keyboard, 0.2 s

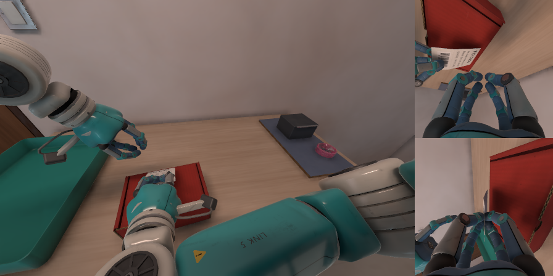R -107 271 185, -24 44 86, -61 62 -49, 1, tips 0 -7 123, 8 0 123, 0 7 123, -7 0 123. L -174 227 256, 33 88 33, -94 33 6, 12, tips 0 12 123, 12 0 123, 0 -13 123, -13 0 123. Base. Head -23 38. Camera 1198, 0 61 79, 100 0 0

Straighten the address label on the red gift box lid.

R> d1 f4 x1 middle 0 1 0 L> d2 f3
